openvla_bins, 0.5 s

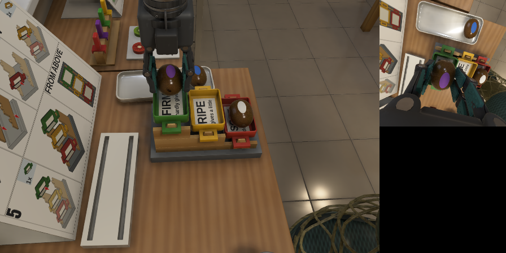R -38 -93 537, -2 57 82, 100 -3 5, 48. Base. Camera 1339, 2 -58 -82

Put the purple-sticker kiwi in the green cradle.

130 138 126 128 128 126 99 128 128 128
